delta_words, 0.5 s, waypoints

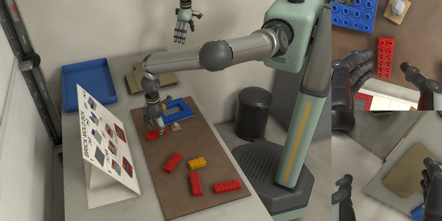R 70 704 1486, 0 100 0, -52 0 -85, 126, tips 0 -75 145, 23 74 147, 0 74 147, -23 74 147. L -92 882 957, 2 100 0, 56 -1 -83, 50, tips 0 35 145, 23 -33 147, 0 -33 147, -23 -33 146. Base. Camera 938, -4 64 77, 100 6 0

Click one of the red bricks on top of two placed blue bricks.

R down 1 away 1 tipaway 0 L left 3 down 8 away 1 tipaway 0 close 8t500495500i500505500m500505500r500505500 B500500500
